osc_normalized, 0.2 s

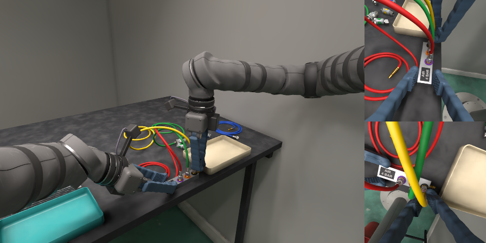R 450 -289 50, 0 -1 -100, 13 -99 1, 6. L 500 -202 25, -30 -75 -59, -93 37 0, 27. Camera 234 183 396, 46 -80 -39, -86 -50 1

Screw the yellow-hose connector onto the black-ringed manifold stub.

[0.000, -0.004, 0.005, 0.000, 0.000, 0.000, 0.99, 0.000, 0.000, 0.000, 0.000, 0.000, 0.000, 0.73]
